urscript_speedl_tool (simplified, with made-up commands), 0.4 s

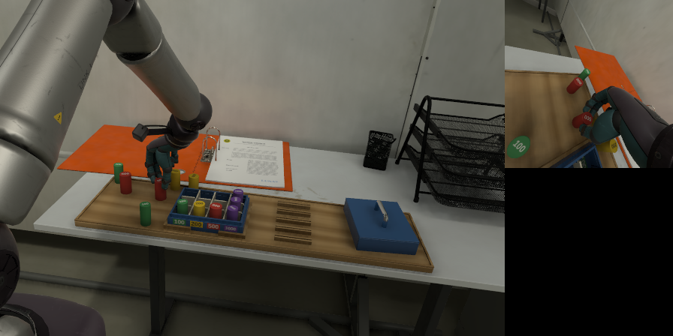R -178 476 866, 0 100 0, -63 0 78, 22, tips 15 28 124, 24 65 125, 6 64 125, -10 40 65, -22 39 59. Base. Camera 538, 4 44 90, 100 -8 0

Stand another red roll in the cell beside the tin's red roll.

speedl(in_tool([-0.001, -0.001, -0.055, 0.00, 0.00, 0.00]), a=5)
rq_move(240)
set_thumb([0.000, 0.006, -0.003])
set_index([0.000, -0.007, -0.001])
set_middle([0.000, -0.007, -0.001])
set_ring([0.000, 0.000, -0.007])
set_little([0.002, 0.001, -0.007])
set_base([0.000, 0.000, 0.000])
